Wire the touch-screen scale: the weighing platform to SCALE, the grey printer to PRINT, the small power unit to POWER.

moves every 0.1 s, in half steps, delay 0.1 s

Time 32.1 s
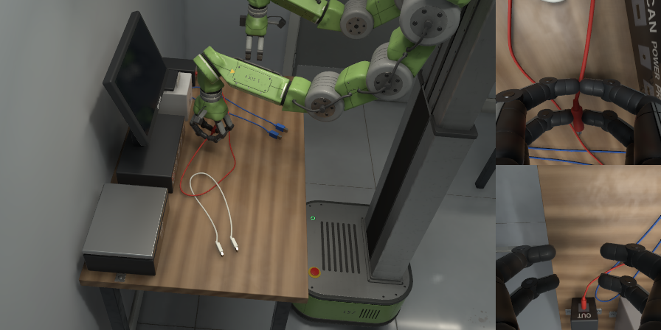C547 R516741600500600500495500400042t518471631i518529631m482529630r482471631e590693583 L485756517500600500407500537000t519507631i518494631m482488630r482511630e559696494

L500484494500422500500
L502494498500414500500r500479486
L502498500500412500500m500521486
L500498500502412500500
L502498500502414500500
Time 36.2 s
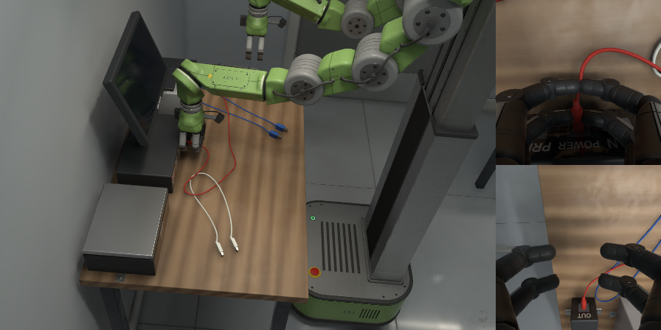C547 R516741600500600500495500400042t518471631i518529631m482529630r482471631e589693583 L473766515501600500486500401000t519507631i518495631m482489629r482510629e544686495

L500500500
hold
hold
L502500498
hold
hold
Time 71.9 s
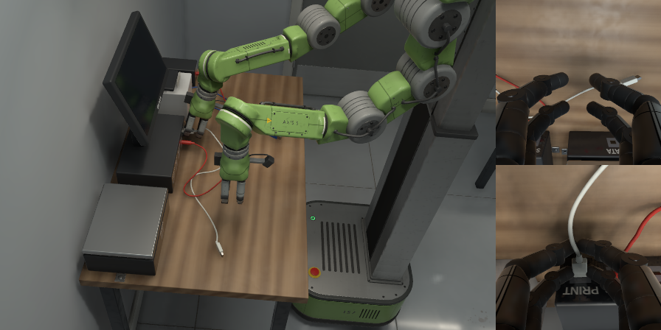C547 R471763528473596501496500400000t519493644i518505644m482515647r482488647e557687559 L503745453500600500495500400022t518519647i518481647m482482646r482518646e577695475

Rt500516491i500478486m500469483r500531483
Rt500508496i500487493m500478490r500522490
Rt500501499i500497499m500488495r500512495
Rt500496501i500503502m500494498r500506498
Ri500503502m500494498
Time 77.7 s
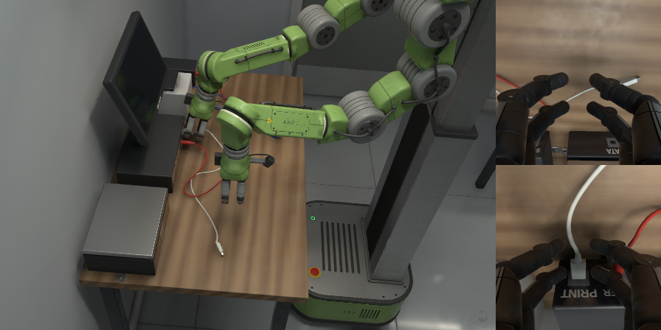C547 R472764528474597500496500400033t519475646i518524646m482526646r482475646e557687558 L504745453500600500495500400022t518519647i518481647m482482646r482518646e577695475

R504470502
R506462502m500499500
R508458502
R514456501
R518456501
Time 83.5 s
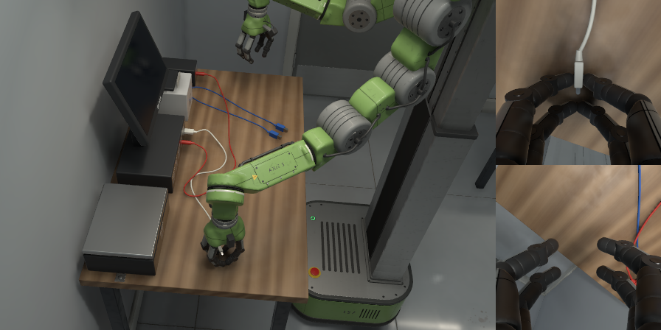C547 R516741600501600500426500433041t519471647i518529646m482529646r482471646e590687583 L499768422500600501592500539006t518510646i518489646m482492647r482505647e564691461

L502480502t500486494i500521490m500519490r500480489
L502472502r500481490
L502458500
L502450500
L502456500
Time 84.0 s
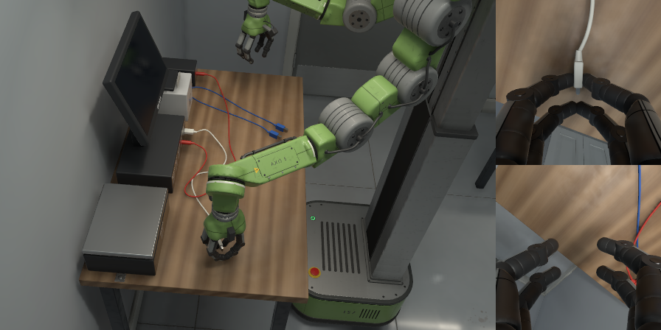C547 R516741600501600500426500433041t519471647i518529646m482529646r482471646e590687583 L499760422500600500592500539003t518509646i518490646m482493646r482503646e565690461

L502466502
L502482502
L502492500
hold
hold
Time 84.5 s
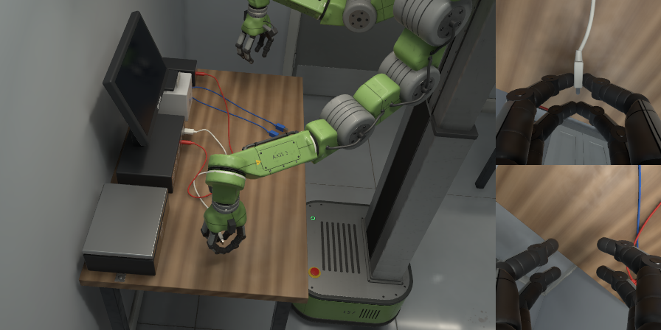C547 R516741600501600500426500433041t519471647i518529646m482529646r482471646e590687583 L499754422500600500592500539003t518509646i518490646m482493646r482503646e566687461

hold
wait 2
L503496514494514506500e517518517
L505494530486530511500
L508492546477546515500
L510490558471558519500
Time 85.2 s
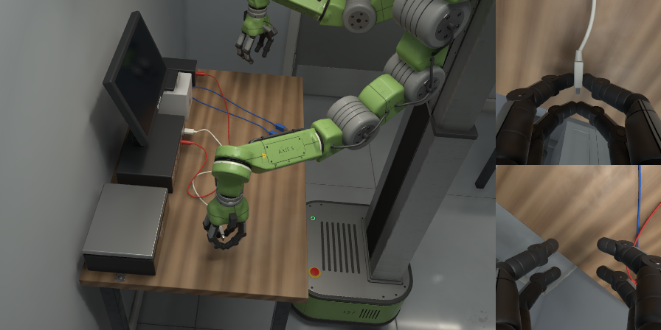C547 R516741599501600500426501433041t519471647i518529646m482529646r482471646e590688583 L499754426494600494597508524003t518509646i518490646m482493646r482503646e570691465

L512490564465564517500
L512492562461564515500
L510494560458562510500
L510494562454562508500
L510494562452560504500
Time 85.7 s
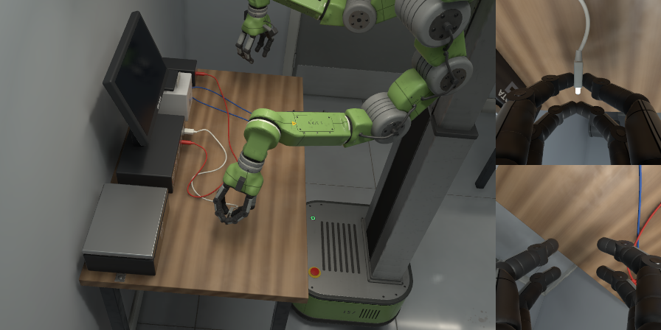C547 R516741600501600500426500433041t519471647i518529646m482529646r482471646e590688583 L501751442470590470590517461003t518509646i518490646m482493646r482503646e593699479

R502496496 L510492560450556502500
R503484480 L510492560446554500500
R504470458500500502500 L510494562444552498500
R505460428502500502500 L510494562442548496500
R506456402504500502500 L510496560438544492500
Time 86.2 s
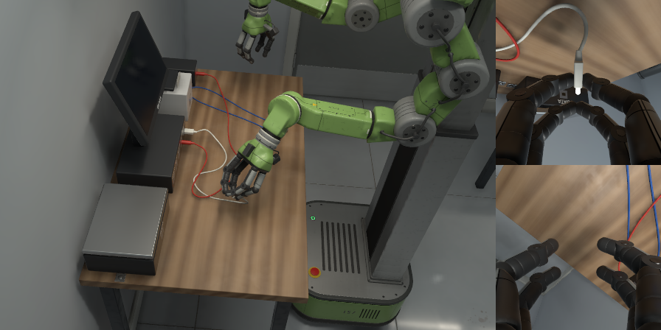C547 R516736593500600500426500433041t519471647i518529646m482529646r482471646e591686582 L503748459449570450558485420003t518509646i518490646m482493646r482503646e611701480

R506464390504500504500 L510496558436540490500
R506476386504500504500 L508496558436536490500
R506482384504500504500 L508494560434532488500
R506484384504500504500 L508494562433528484500
R506486384502500504500e483494477 L508494560431524483500e478504503
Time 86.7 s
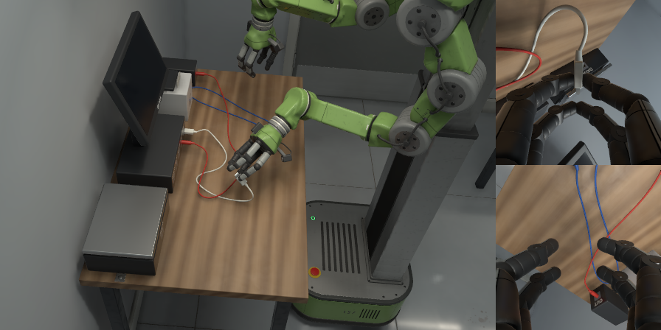C547 R517728563496600506426501433041t519471647i518529646m482529646r482471646e593681577 L505746475434540436525432431003t518509646i518490646m482493646r482503646e610703474

R504484382502500506500 L508494558429520483500
R506484382504500506500 L506494558429514481500
R506484384504500504500 L506496556431508481500
R506484384504500504500 L506496546443504484500
R506482382502500506500 L505496532460502489500
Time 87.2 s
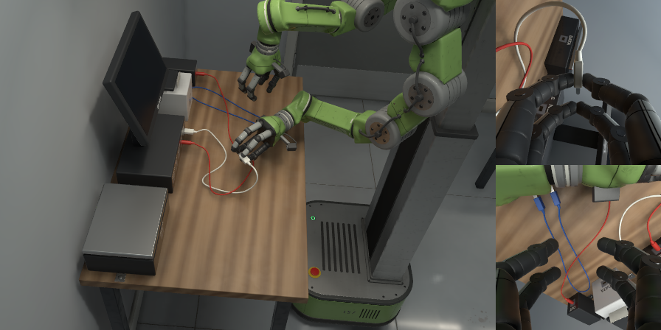C547 R517724531491599511426501433041t519471647i518529646m482529646r482471646e586678568 L507743491428506431504401487003t518509646i518490646m482493646r482503646e599706481

R506482382502500506500 L503498516480500493500
R508484382504500504500e467486427 Le496498506
R508484382504500504500 L500498498500500500500
R506482382504498506500 L500498498
R504482386502498506500
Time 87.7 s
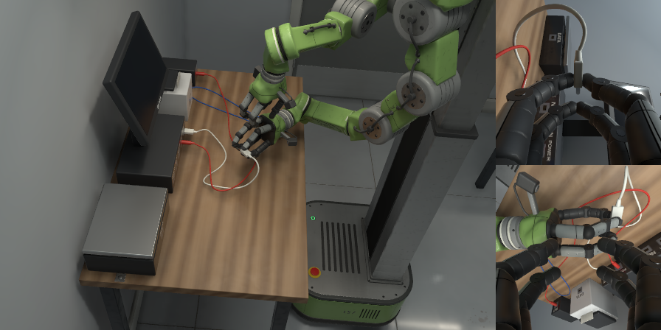C547 R519720499487598517426501433041t519471647i518529646m482529646r482471646e577672549 L507743494428499431500400501003t518509646i518490646m482493646r482503646e595706485

R504490394500500504500
R499520430
R493548470498500502500
R492558498
R492554510
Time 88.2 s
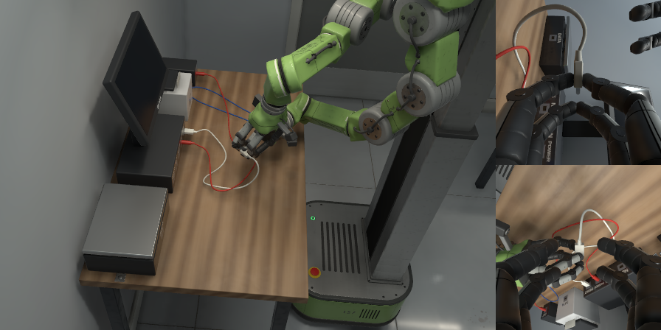C547 R518724479485597519426502433041t519471647i518529646m482529646r482471646e571666532 L507743493428500431500400501003t518509646i518490646m482493646r482503646e595706485

R494544512
R496532508
R500516504
hold
R502498500
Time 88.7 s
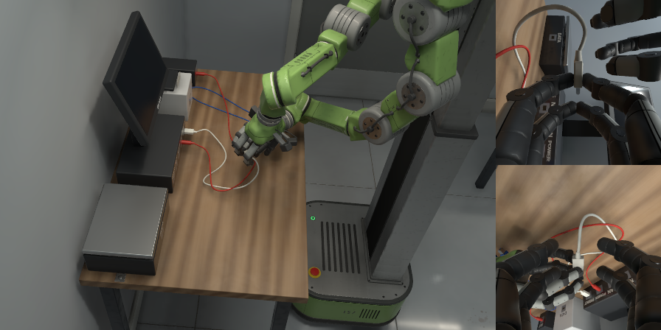C547 R516735481485597518426500433041t519471647i518529646m482529646r482471646e571671533 L507743493428499431500400501003t518509646i518490646m482493646r482503646e595706485

hold
R502500504t500503500i500498500m500498500r500502500
R498510508502500500500t500505500i500496500m500496500r500504500
R494520510504500498500t500505500m500496500r500504500
R494524510504500498500t500505500i500496500m500496500r500504500
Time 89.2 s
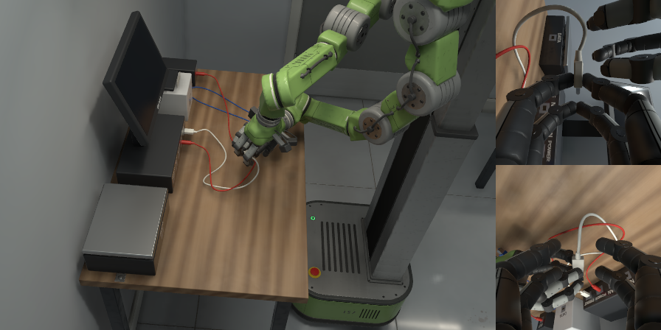C547 R516737482485597519426501433035t519475647i518526646m482527646r482473646e570671533 L507743494428499431500400501003t518509646i518490646m482493646r482503646e595706485

R496522508t500505500i500496500m500496500r500504500
R500520504502502500500t500505500i500496500m500496500r500504500
R502516502t500505500i500496500m500496500r500504500
R502508502t500505500i500496500m500496500r500504500
Rt500505500i500496500m500496500r500504500
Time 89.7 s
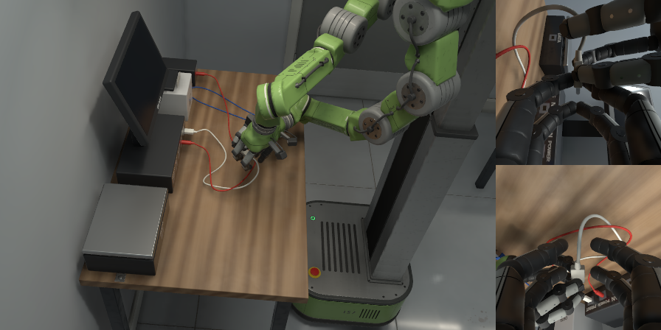C547 R515743483486597521425504434022t519483647i518521646m482521646r482479646e569672531 L507743493428499431500400501003t518509646i518490646m482493646r482503646e595706485

R502498502t500505500i500496500m500496500r500504500
Rt500505500i500496500m500496500r500504500
Rt500505500i500496500m500496500r500504500
Rt500505500i500496500m500496500r500504500
Rt500505500i500496500m500496500r500504500
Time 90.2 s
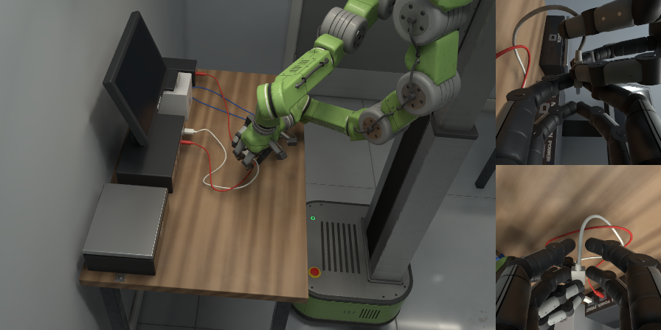C547 R515743483486597521425504434008t519491647i518515646m482516646r482484646e569673532 L507743493428499431500400501003t518509646i518490646m482493646r482503646e595706485

Rt500505500i500496500m500501500r500499500
Rt500503500i500496501m500501500
Ri500496501
Ri500495500
Ri500494500
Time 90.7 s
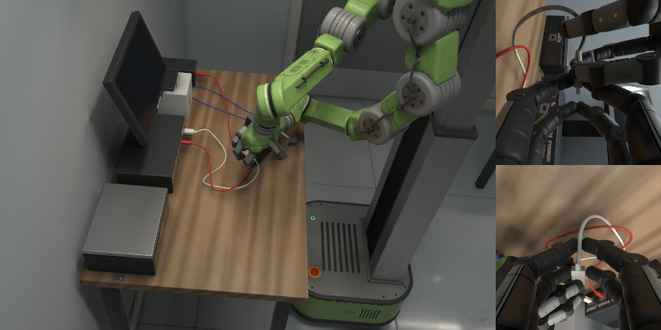C547 R515743483486597521425504434000t519495647i518509647m482516647r482483647e569673532 L507743493428499431500400501003t518509646i518490646m482493646r482503646e595706485

Rt500507497i500491496m500491497r500509497
Rt500509496i500488494m500487496r500513496
Rt500505498i500495497m500495499r500505499
Rm500496499r500504499
hold
Rt500503498i500495497
hold
Ri500495498
hold
Ri500496498
hold
Lt500490496i500515494m500514494r500486493
Lt500496499i500505498m500505498r500495498
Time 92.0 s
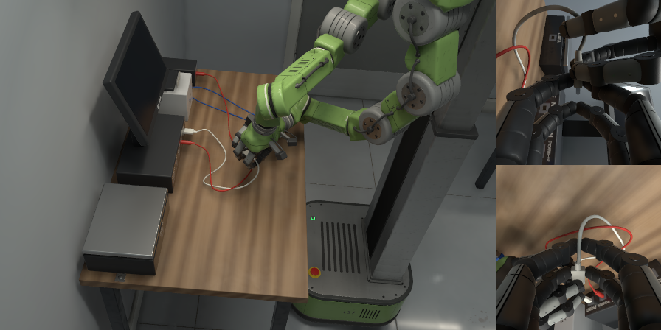C547 R515743483486597521425504434000t519496646i518509646m482514647r482485647e569673532 L507743493428499431500400501003t518509646i518490646m482493646r482503646e595706485

Rt500502499 Lt500501500i500499500m500499500r500501500
Lt500501500i500499500m500499500r500501500
Lt500502500i500499500m500498500r500502500
Lt500502499i500498499r500502499
Lt500506500i500495500m500494500r500507500
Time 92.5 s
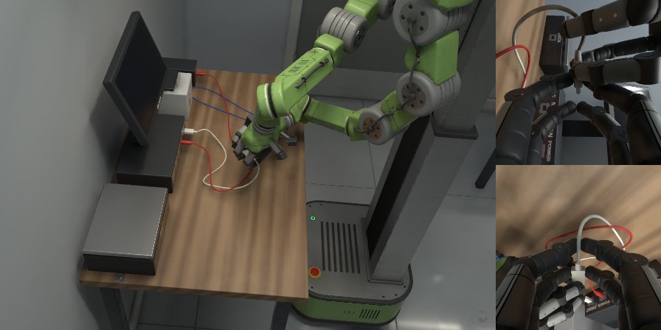C547 R515743483486597521425504434000t519496646i518509646m482514647r482485647e569673532 L507743494428499431500400501008t518512647i518487647m482490646r482506646e595706485

Lt500507500i500492500m500492500r500512500
Li500495500
Li500498500m500495500
hold
hold
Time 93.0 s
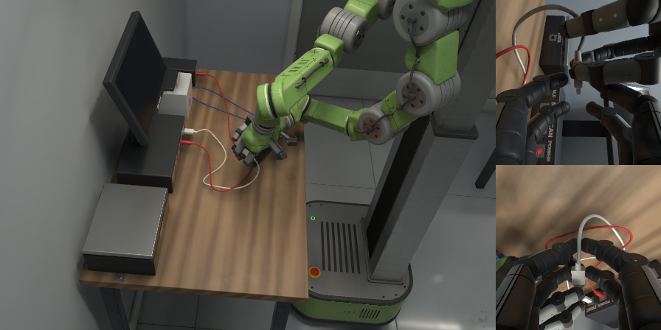C547 R515743483486597521425504434000t519496646i518509646m482514647r482485647e569673532 L507743493428499431500400501022t518519647i518481646m482482646r482518646e595706485

Lr500501500
L508500510
L513500520
L527498537
L542500550500498500500
L562502546504494496500
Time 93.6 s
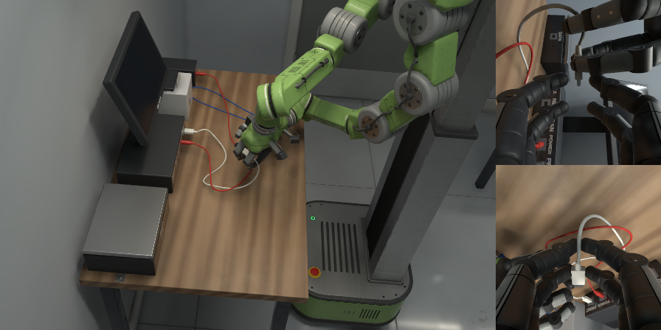C547 R515743483486597521425504434000t519496646i518509646m482514647r482485647e569673532 L510743498428499431500400501022t518519647i518481646m482481646r482519646e595706486

R500498504 L571502529510488494500
R485498517 L557506474516480491500
R467500537 L537508423520474487500
R448502562500498500500 L526508399520468487500
R439506582500494500500 L522508395518466489500
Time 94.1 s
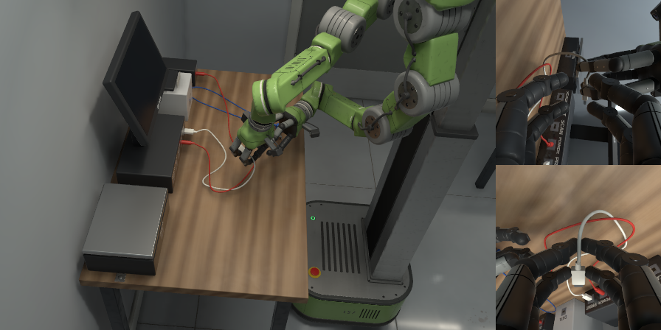C547 R511743487486597521425504434000t519496646i518509646m482514647r482485647e567673534 L525745496438513423493401489022t518519647i518481646m482481646r482519646e598706482

R448514598498486498500i500496498e494538560 L522510397516464489500e517494479
R464520607498476496500e507546570 L520510401516464489500
R474520611496466496500e517544573 L507504414524470489500
R476516611496458494500t500502499e519540571 L493498430536476491500
R476514611498452494500i500497499e509520536 L478492453546484492500e526502503
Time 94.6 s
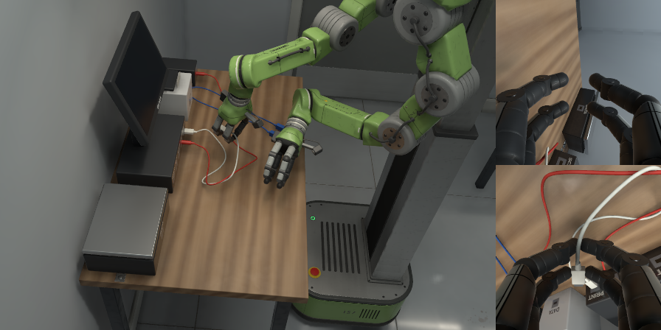C547 R498747513486598516439504421000t519496646i518509646m482514647r482485647e568683551 L529748468467535412489406467022t518519647i518481646m482481646r482519646e606703474

R474516609498448496500 L465488471550492494500
R474518609496450498500 L459486478552494494500
R474520609496452498500 L459486480552492494500
R476536605498460498500 L459486480552492492500
R479548593498470500500 L459488480552492492500
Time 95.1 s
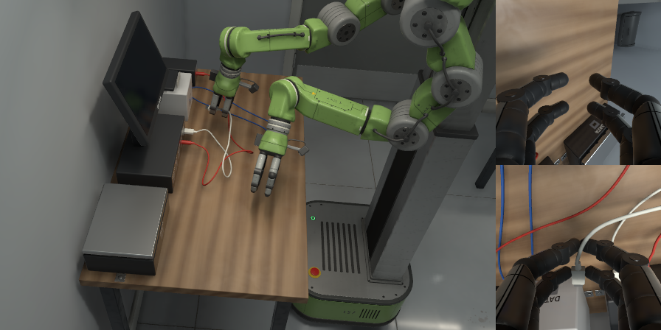C547 R491752543485599505481502402000t519496646i518509646m482514647r482485647e572689568 L521747460480574436488433427022t518519647i518481646m482481646r482519646e607702478

R483546571500480502500 L459488478552490492500
R490538548502488502500 L461490479550490490500
R497522522 L461490479550490488500
L461490479548490488500
R502498500 L469490483540490489500
